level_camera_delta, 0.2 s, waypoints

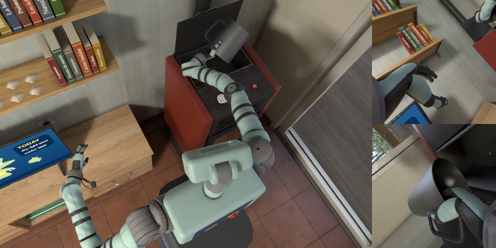R 259 1117 965, 50 -73 47, 52 68 51, 0, tips 12 35 102, 21 46 105, 6 46 103. L -353 1303 446, 10 73 68, 11 67 -74, 50, tips 12 -8 104, 20 -71 105, 5 -70 105. Camera 1810, 7 90 42, 100 -8 0

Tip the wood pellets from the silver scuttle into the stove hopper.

R502501502495500505500t502532479i497488495m498484491 L500500500500500500499t500499500i500500500m500500500
